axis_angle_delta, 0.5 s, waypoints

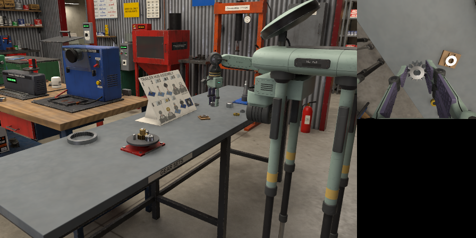R 554 -136 971, 0 -1 -100, 89 -45 0, 38. Base. Camera -277 1337 1379, 57 -77 -29, -81 -59 0

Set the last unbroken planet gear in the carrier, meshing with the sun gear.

position: 3.9 19.7 0.0; rotation: 0.63 -0.17 -0.76 1.1; gripper: 2.9
base: 0.0 0.0 0.0
